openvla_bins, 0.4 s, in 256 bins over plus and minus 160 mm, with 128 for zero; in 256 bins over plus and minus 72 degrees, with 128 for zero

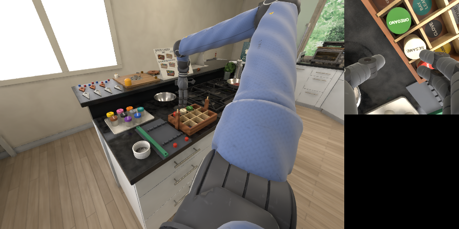R 68 -95 960, -1 86 51, 7 51 -85, 57, tips 0 -40 176, 15 39 178, -15 39 178. Base. Head -59 31. Camera 544, 0 -85 -52

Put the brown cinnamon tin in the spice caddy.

45 140 112 128 128 128 95 128 128 128 128 128 128 128 128 128 128 128 128 128 128
